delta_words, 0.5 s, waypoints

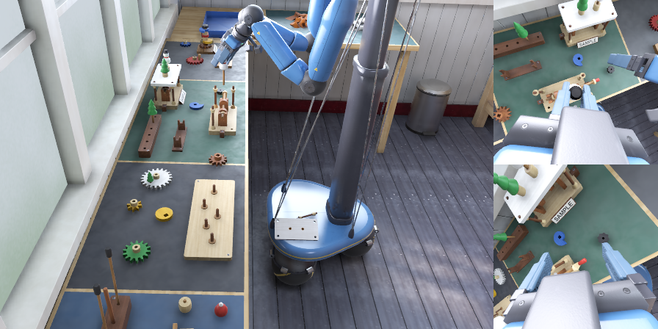R -88 779 1802, -49 87 -7, 44 32 84, 94. L -66 683 1619, -47 84 27, 50 0 87, 23. Base. Camera 1774, 2 59 80, 100 -3 0

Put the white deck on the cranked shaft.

R left 1 L left 180 down 64 near 35 tipaway 0 close 3 B500500500
